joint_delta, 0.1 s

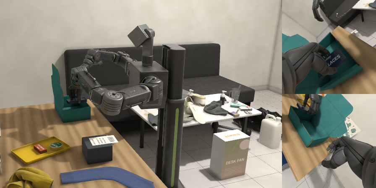R joints 95 90 -78 132 95 -57 10, 417 -260 912, 13 11 -99, 80 57 17, 35, tips 12 15 104, 18 63 105, 3 63 106, -11 64 102, -23 66 92. L joints 87 40 -72 108 100 -70 -11, 459 36 891, 0 1 -100, -18 98 1, 40, tips 13 -13 105, 17 -65 105, 3 -66 105, -11 -66 102, -23 -63 92. Torso joints 531. Base. Camera 573 1802 1499, -25 -92 -31, -97 25 3

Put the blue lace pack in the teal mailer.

R499501499501500502499501t500500501i500501500m500500500r500500500l500500500 L503376475417451523532485t499488499i500506500m500503500r501502500l500499500 B500500500
